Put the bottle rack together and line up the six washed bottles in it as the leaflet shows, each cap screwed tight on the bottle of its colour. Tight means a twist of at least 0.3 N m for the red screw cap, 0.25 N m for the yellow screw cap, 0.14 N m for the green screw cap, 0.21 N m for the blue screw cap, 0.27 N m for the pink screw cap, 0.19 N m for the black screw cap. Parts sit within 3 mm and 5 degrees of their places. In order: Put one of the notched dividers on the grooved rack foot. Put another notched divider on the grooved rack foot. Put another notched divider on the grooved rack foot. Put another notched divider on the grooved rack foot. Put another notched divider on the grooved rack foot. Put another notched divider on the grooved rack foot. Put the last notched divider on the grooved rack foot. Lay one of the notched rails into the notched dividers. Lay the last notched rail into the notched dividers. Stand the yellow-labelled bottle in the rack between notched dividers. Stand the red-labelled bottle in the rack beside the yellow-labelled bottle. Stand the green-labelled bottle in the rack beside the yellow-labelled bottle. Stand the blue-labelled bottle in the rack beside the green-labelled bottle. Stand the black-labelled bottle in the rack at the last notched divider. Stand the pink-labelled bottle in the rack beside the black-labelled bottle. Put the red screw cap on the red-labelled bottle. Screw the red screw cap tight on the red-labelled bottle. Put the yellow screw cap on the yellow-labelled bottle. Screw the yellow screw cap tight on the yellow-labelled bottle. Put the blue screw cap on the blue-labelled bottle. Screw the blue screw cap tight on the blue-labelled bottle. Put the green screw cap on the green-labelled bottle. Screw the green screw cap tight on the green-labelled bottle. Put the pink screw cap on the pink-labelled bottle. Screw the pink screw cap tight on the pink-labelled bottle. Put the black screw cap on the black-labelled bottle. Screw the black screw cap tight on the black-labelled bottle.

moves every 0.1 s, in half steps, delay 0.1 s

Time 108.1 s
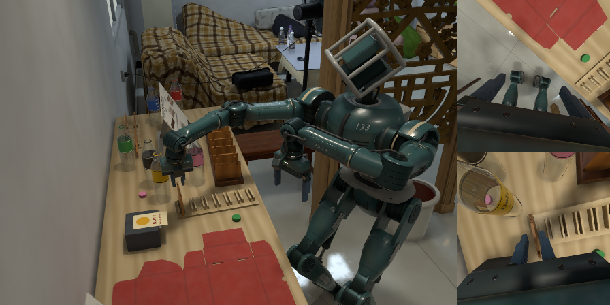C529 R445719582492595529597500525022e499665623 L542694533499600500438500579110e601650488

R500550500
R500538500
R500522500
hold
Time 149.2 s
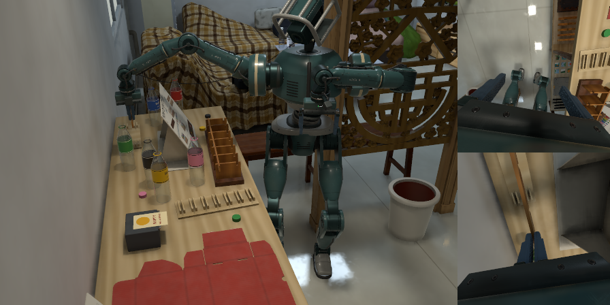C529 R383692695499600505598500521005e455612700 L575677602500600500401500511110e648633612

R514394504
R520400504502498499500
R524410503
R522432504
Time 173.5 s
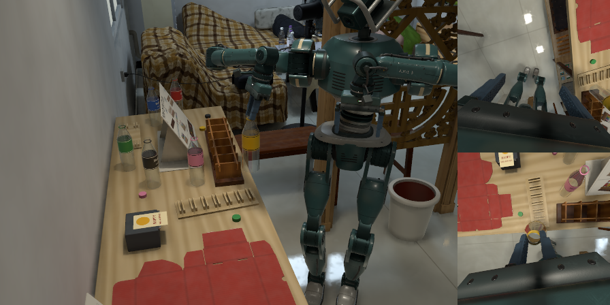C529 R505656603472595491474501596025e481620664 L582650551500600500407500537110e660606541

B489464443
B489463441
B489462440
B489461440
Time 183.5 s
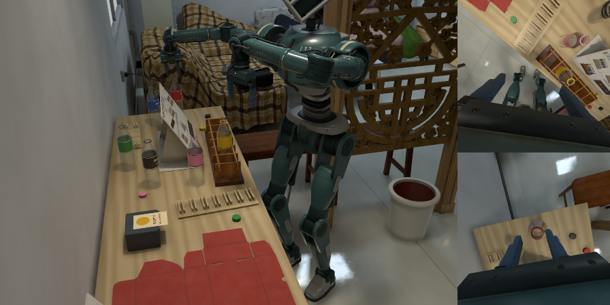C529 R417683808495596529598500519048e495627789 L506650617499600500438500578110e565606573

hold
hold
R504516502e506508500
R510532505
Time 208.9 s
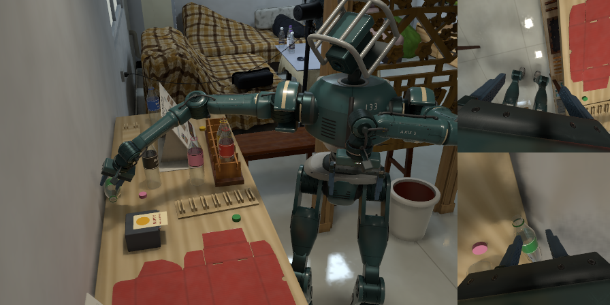C529 R378723592447580528416452477048e466651615 L580673496500600500403500525110e654629496

hold
hold
hold
R506512498
R510526496
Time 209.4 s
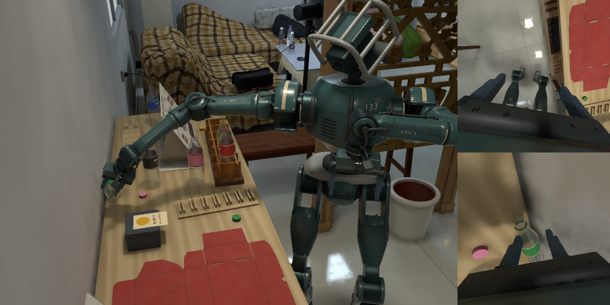C529 R378724592447580528416452477048e466652615 L580673496500600500403500525110e654629496

R510536496
R506540495
R502538496
R496534498
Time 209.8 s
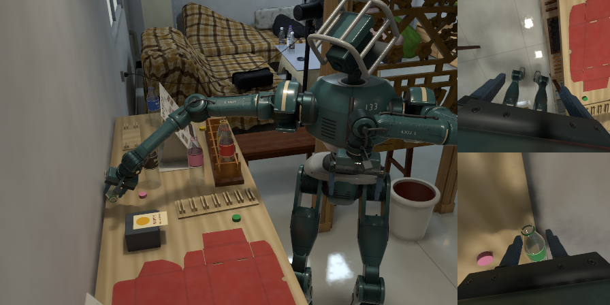C529 R380733591447580528416452477048e465654611 L580673496500600500403500525110e654629496

R493530498
R493526498
R496516498
hold
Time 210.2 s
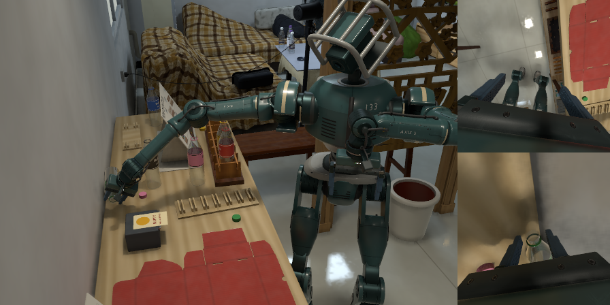C529 R378738591447580528416452477048e465657607 L580673496500600500403500525110e654629496

hold
R501498502501500502494
hold
R500500500500502500494
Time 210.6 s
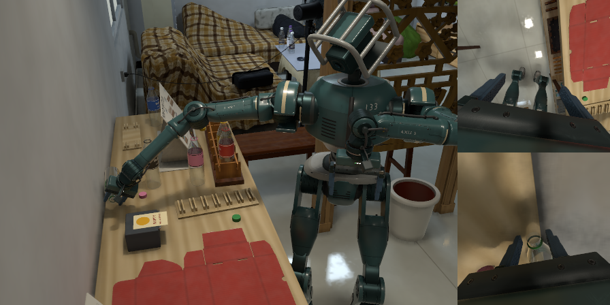C529 R379738591446579528416451477042e465657607 L580673496500600500403500525110e654629496

R500500500500502500494
R502500499500500500500
R500500500500498500494
hold
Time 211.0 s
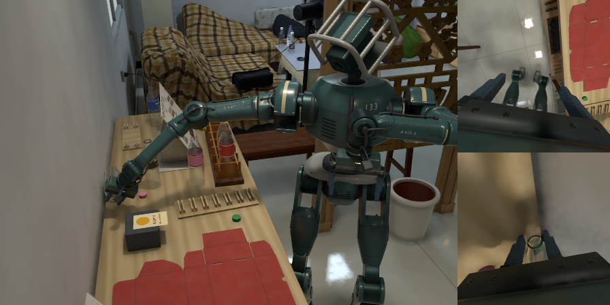C529 R379738591446579529416451477032e465657607 L580673496500600500403500525110e654629496

R500500500500500500494
hold
R500500500500500500494
hold
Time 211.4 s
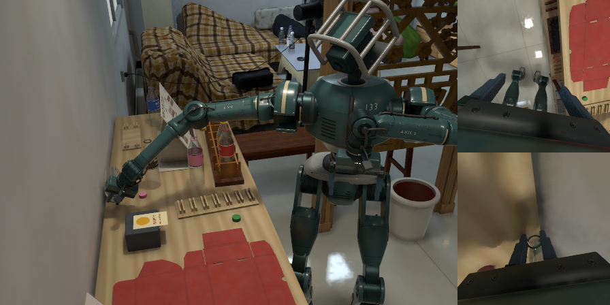C529 R379738591446579528416451477024e465657607 L580673496500600500403500525110e654629496

R500500500500500500494
hold
hold
R503488500500500500504
R507474502
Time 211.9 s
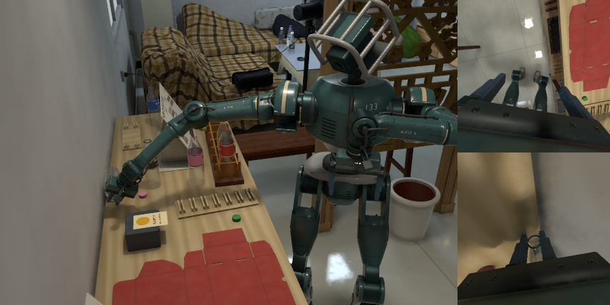C529 R379737591446579528416451477023e465656608 L580673496500600500403500525110e654629496

R511460504
R514456504
R513460502
R508470503
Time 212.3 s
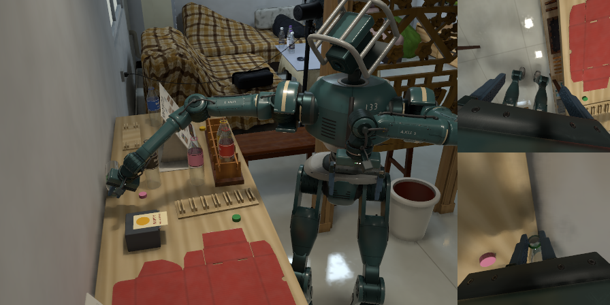C529 R382728591446579528416451477023e466652615 L580673496500600500403500525110e654629496

R504484502
hold
hold
R500500500
R500496500
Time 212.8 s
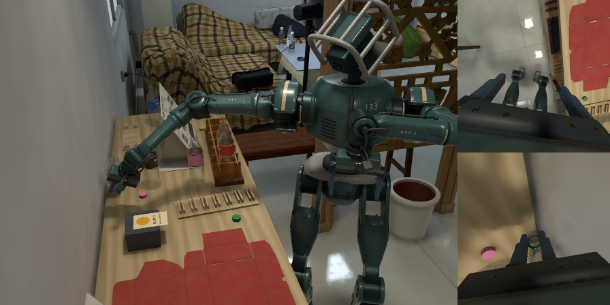C529 R382726591446579528416451477023e466651617 L580673496500600500403500525110e654629496

R504480499
R510460496
R520432496
R527408492502500499500
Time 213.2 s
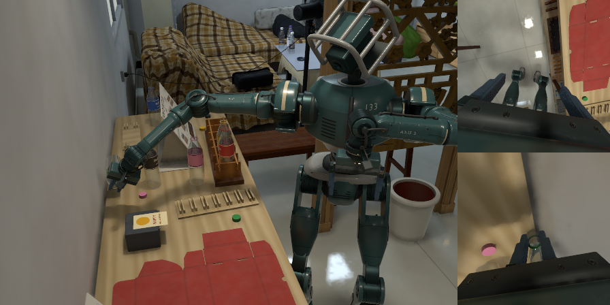C529 R384718591446579528416451477023e467649621 L580673496500600500403500525110e654629496

R532396491
R533392489503502500500
R538394488504502502500e509498529
R543396489
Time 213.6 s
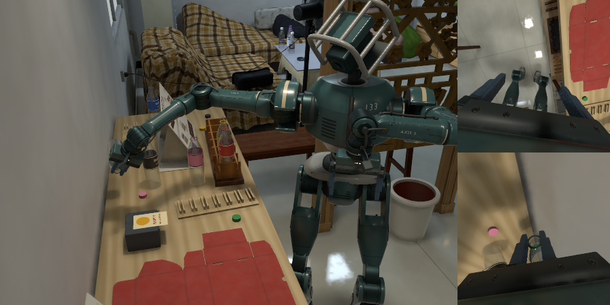C529 R391696588446579530416451476023e470646629 L580673496500600500403500525110e654629496

R552402486504500499500
R564412482504500499500
R580434476
R593458472503500500500
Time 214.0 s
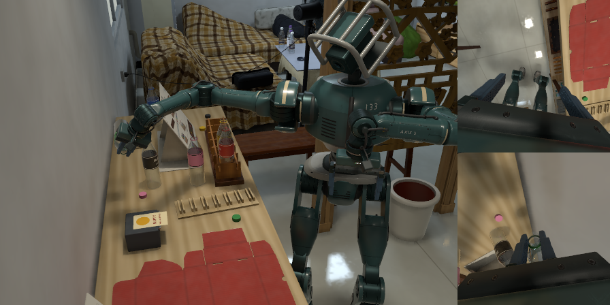C529 R402679585446578531416451475023e471645632 L580673496500600500403500525110e654629496

R604480470
R608494469e500506503
R610504468e497510497
R607510467e496500490
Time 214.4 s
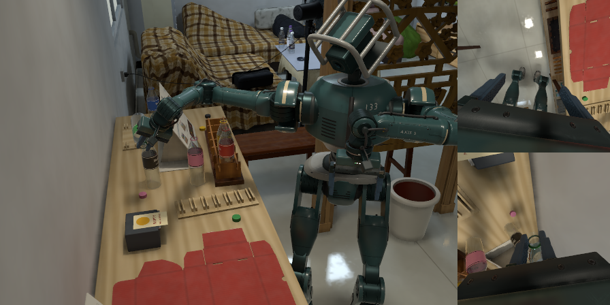C529 R427675578445577531417451475023e472646633 L580673496500600500403500525110e654629496

R596510470e495480486
R583508473499500498500e497464484
R574506472e496458480
R568506472497500497500e496458474
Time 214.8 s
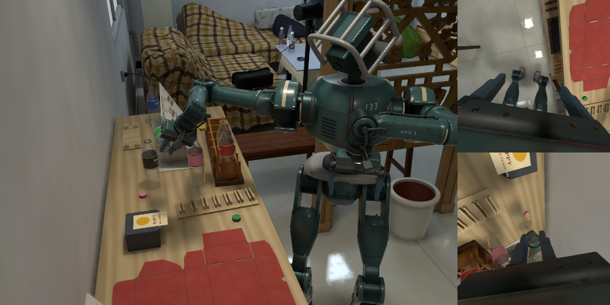C529 R445676572445578531417451475023e471640630 L580673496500600499403500525110e654629496

R564506470e494464468
R563506472e492470464
R560514474499500498500e492476464
R552528478e489496467
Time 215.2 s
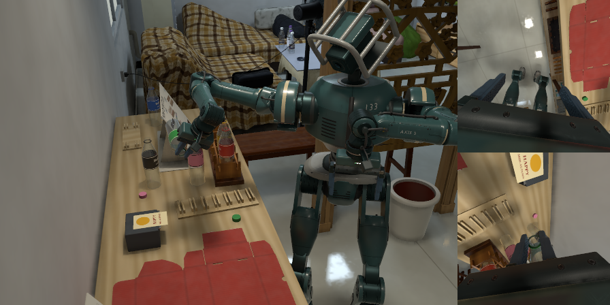C529 R456677567446578530416451476023e469633623 L580673496500600500403500525110e654629496

R548538479497500497500e490506464
R544542480e489506467
R544550483499500498500e494490460
R541556483e500458455
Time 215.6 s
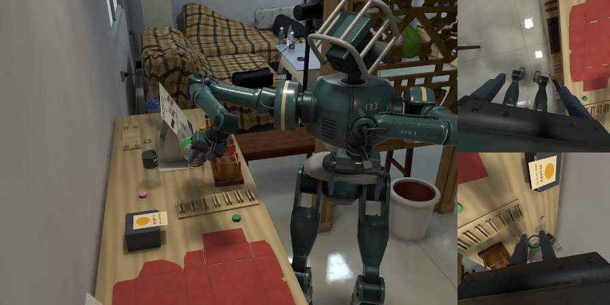C529 R466685563447579529416452477023e467634615 L580673496500600499403500525110e654629496

R539558484e508438442
R533550487499500498500e509444447
R523540490
R512522495
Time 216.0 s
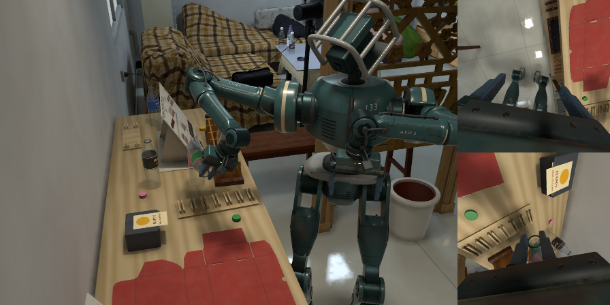C529 R474696560447580529415452477023e469623604 L580673496500600499403500525110e654629496

hold
hold
hold
R498496501 L500496500
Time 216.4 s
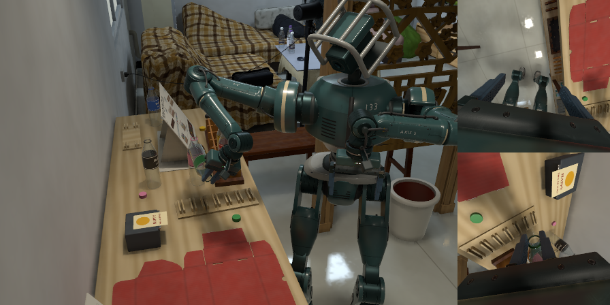C529 R475697560447580529415452477023e469623603 L580673496500600500403500525110e654629496

R500484500e500482500 L500482500e500482500
R501466502e500464500 L500466500e500466500
R500452500e501454502 L500452500e500454500
R500448500e500456506 L500448500e498454501
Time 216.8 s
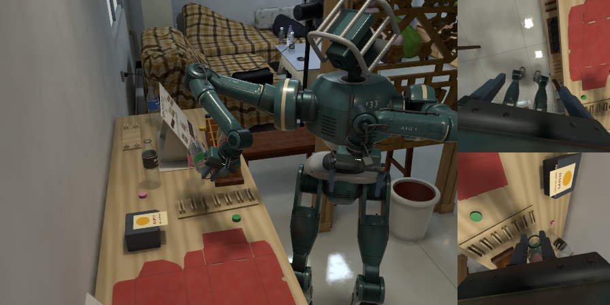C529 R475692560447580529415452477023e469617604 L580668496500600500403500525110e654623496

R500452500e500458503 L500452500e498456501
R500458500e500458500 L500458500e500458500
R500460500e500458500 L500460500e500460500
R500462500e500460500 L500462500e500460500
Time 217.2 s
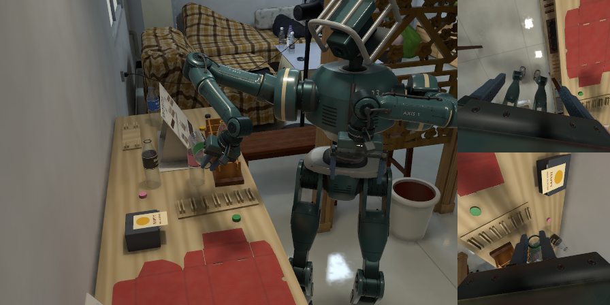C529 R475681560447580529415452477023e469608604 L580657496500600500403500525110e654614496

R498464501e500462500 L500464500e500462500
R498468501e499462498 L500468500e502464499
R500480500e498470494 L500480500e502474499
hold
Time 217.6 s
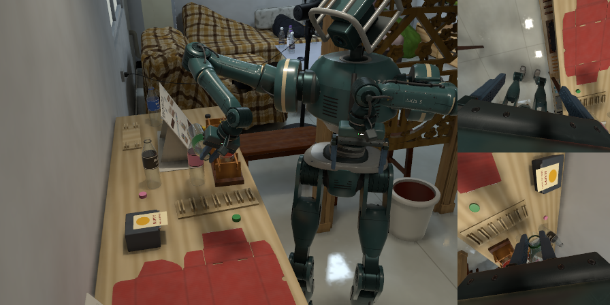C529 R474675560447580529415452477023e469601603 L580650496500600500403500525110e654606496

hold
hold
hold
hold
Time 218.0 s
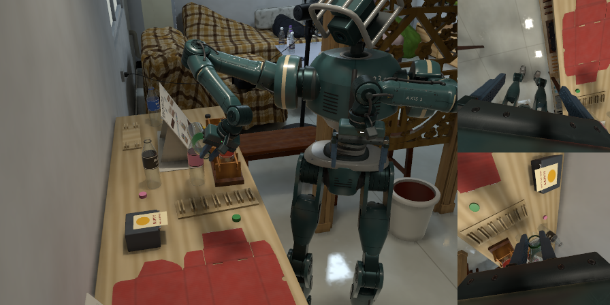C529 R475675560447580529415452477023e469601603 L580650496500600500403500525110e654606496

B496498495
B486492481
B473485463
B461479448
B453475438
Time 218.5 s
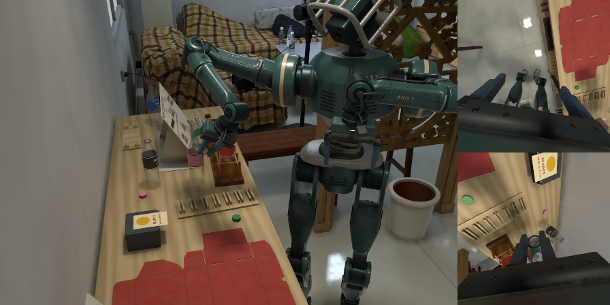C529 R469675583450580534413452485023e467601626 L568650509500600500406500534110e642606502

B449474434
B452475436
B458478444
B469483458
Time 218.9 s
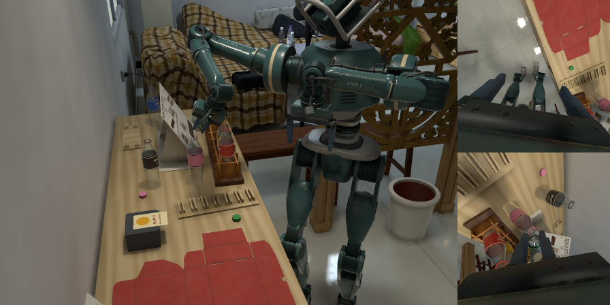C529 R464675625456580541412452500023e471601673 L550650536500600499413500549110e619606518

R500498494501500502500 B482490475
R500498494 B494496490
B497495492
B494489484
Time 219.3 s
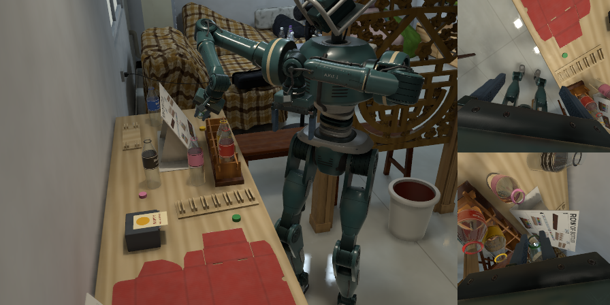C529 R464675642459579544413451506023e473600685 L544650547500600500417500555110e613606523

B488480473
B483474464
B479469457
B477467453
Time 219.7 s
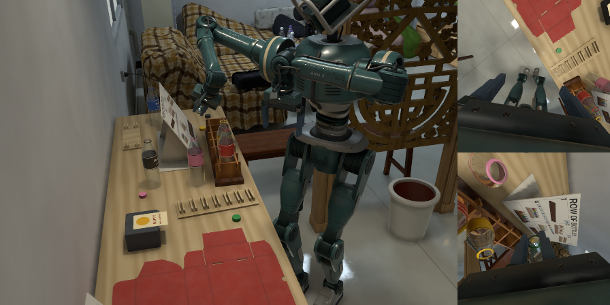C529 R461675662463580548413452513023e474600708 L532650561500600500421500562110e598606533

B477466452
B477467453
B479469456
B481473460
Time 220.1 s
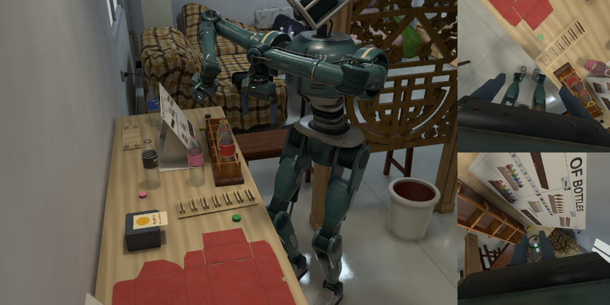C529 R460675697470580552416452525023e479601740 L516650587500600500431500572110e577606550

B485477467
B489483476
B494490486
hold
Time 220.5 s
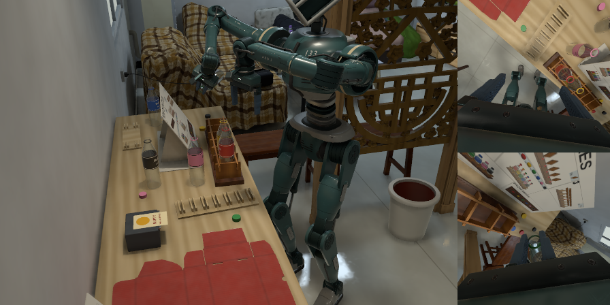C529 R462675719474580554419452532023e483601757 L508650604500600499437500578110e567606560

hold
hold
hold
hold
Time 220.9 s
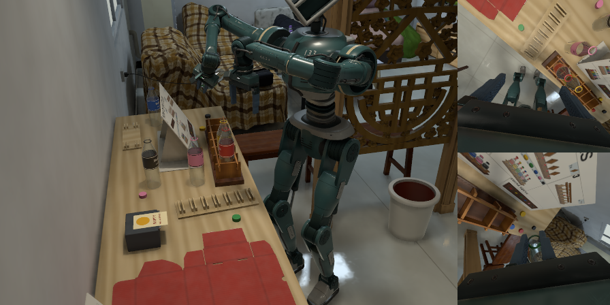C529 R462675719474580555419452532023e483600757 L508650604499600500438500578110e567606560

hold
hold
R507496486496496493500
R513494473491492484500
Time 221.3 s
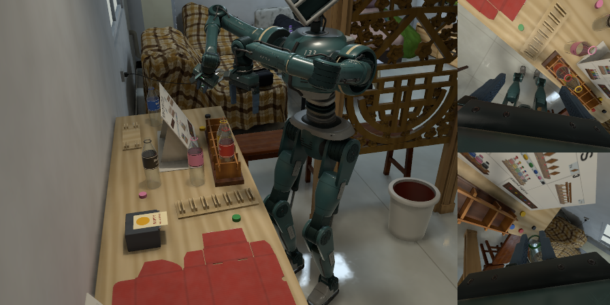C529 R462675719475580555418452532023e483600757 L508650604499600500438500578110e567606560

R518494463483486472500
R521494460477480462500
R523492459470476457500
R522490462469476458500
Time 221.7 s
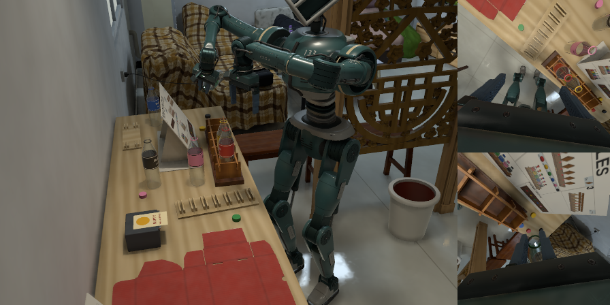C529 R466673711488591541407476527023e485604761 L508650604499600500438500578110e567606560

R523488459466474461500
R523488459464472462500
R523488459461472465500
R523486459460472466500
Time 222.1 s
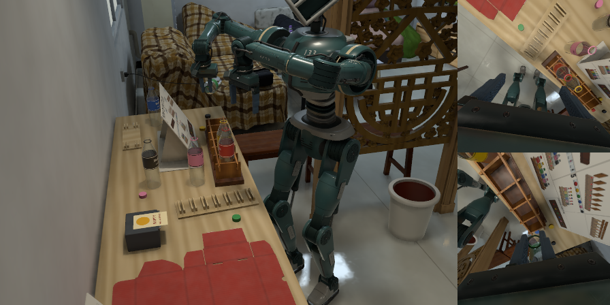C529 R471671702510598516401508510023e487614766 L508650604499600500438500578110e567606560

R523484459458472470500
R521484457457472472500
R521484457454474474500
R523482459453474477500
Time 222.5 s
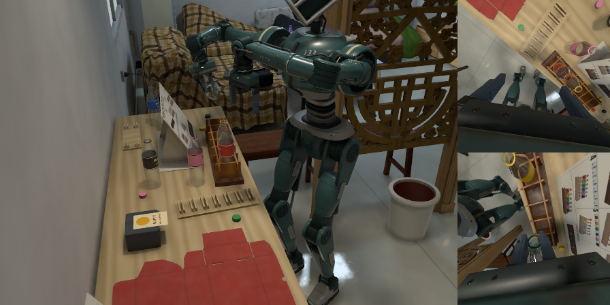C529 R475668693530595489405528484023e488623768 L508650604499600500438500578110e567606560

R523480459450476480500
R520480459449476481500
R520480459449478484500e507540502
R518478460447480485500e508536503
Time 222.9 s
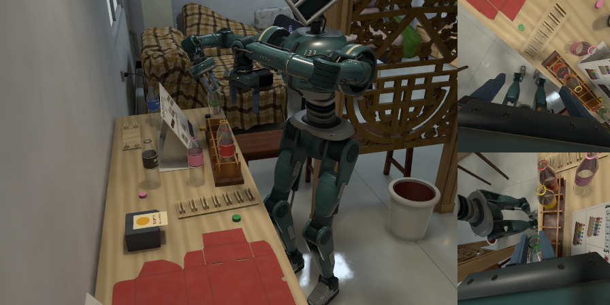C529 R480663683549578461416529453023e490632769 L508650604499600500438500578110e567606560

R520478459446482486500
R518482460445484489500
R515492463445488492500
R515508468448492495500
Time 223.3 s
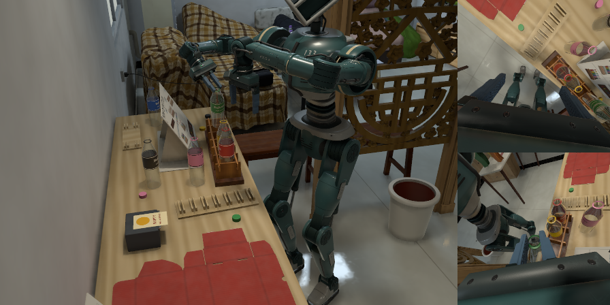C529 R484659675560554440425512435023e492643769 L508650604499600500438500578110e567606560

R510524481465494496500
R505532490483496499500
R500522497
hold
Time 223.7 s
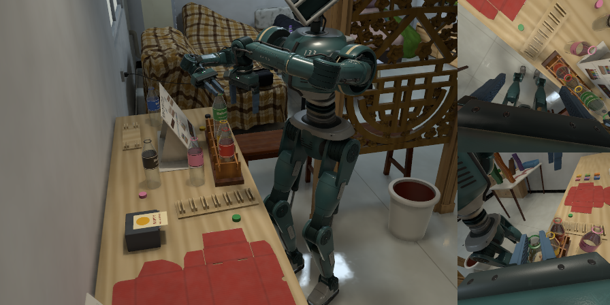C529 R485664672562542434427502432023e495654768 L508650604499600500438500578110e567606560

hold
hold
R504508499499504498500
R507518496497508500500
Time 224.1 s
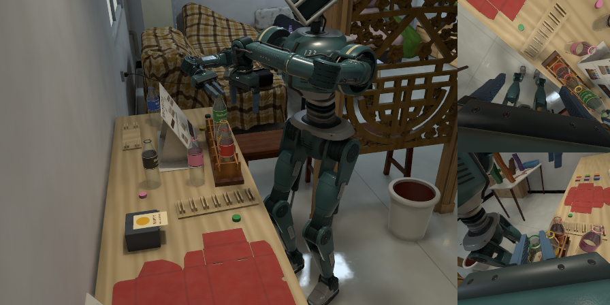C529 R485665672562542433426502433023e496654768 L508650604499600500438500578110e567606560

R507522496
R502524499500502500500
R500530500
R500538500
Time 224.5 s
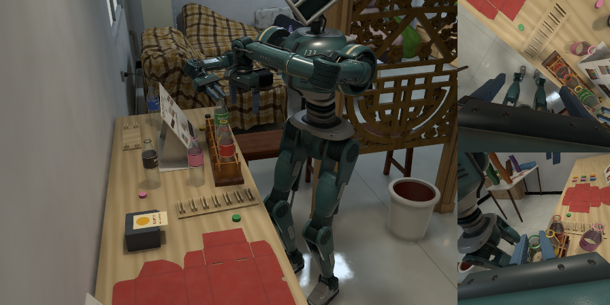C529 R486670671560541431424501435023e499657768 L508650604499600500438500578110e567606560

R500548500
R500554500
R500550500
R500540500
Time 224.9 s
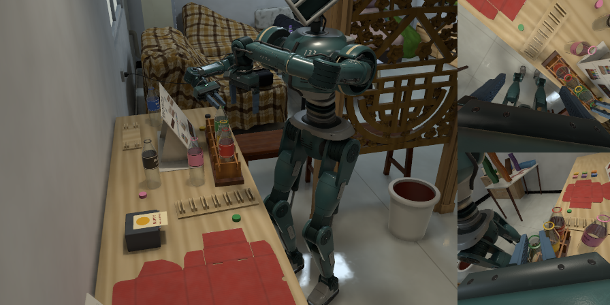C529 R486680671560541431424501435023e501661768 L508650604499600500438500578110e567606560

R500530500
R500520500
R500510500
hold
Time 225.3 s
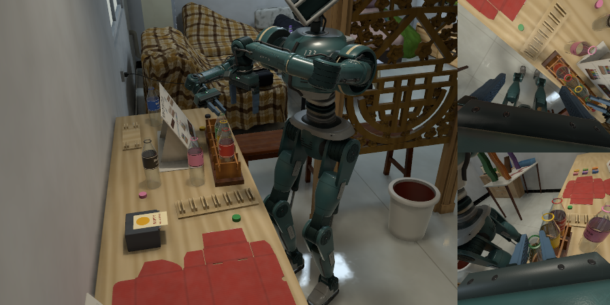C529 R486685671560541431424501435023e501663767 L508650604499600500438500578110e567606560

hold
R500502500500500500521
hold
hold
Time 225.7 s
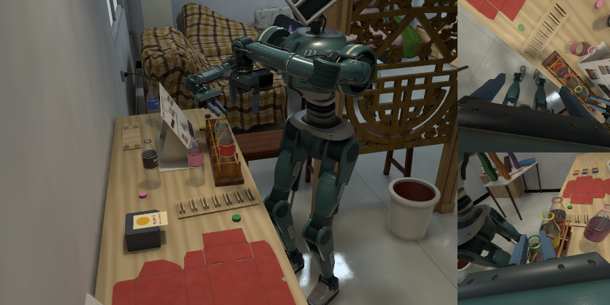C529 R486685671560541431424501435034e501663767 L508650604499600500438500578110e567606560

hold
hold
hold
R500490500
R500472500
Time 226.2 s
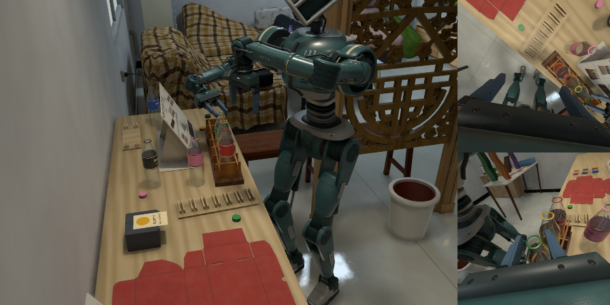C529 R486685671560541431424501435044e501663767 L508650604499600500438500578110e567606560

R488456505504502499504
R472450514509504498500
R449458526522510492500
R426474540542520487500
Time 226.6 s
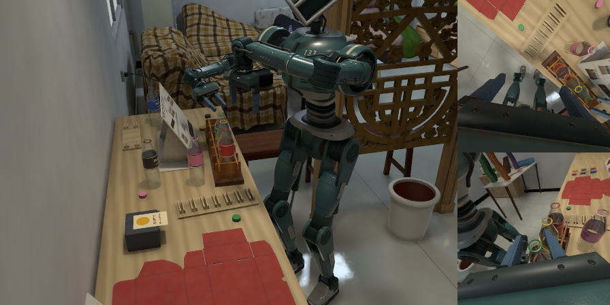C529 R481676674559545433422508438047e497656768 L508650604499600500438500578110e567606560

R413486547553528485500
R419496544553532485500e466406503
R425500542552534486500e468420494
R422500550555540487500e479450492
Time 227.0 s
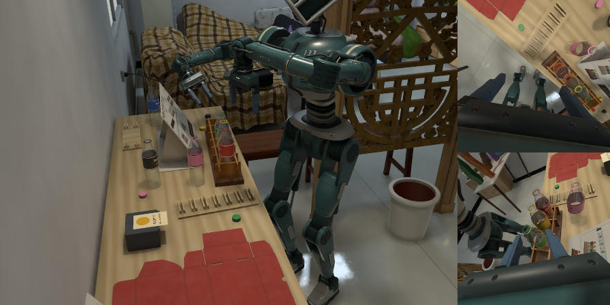C529 R464674684551563441414537465048e490638769 L508650604499600500438500578110e567606560

R413498565560548487500e484484488
R416498577562554489500
R419496581560558493500
R428492587558562497500
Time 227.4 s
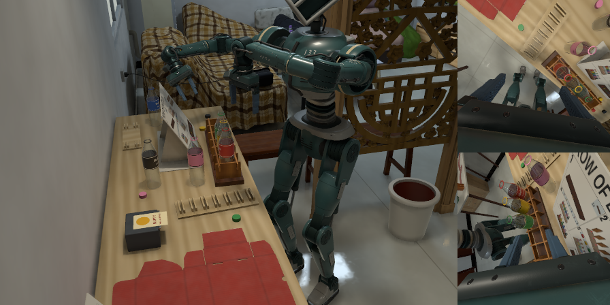C529 R446673699537582456414549518048e487634767 L508650604499600500438500578110e567606560

R436490594555564499500
R441488600552566502500
R445486601548568506500
R445486601545570511500
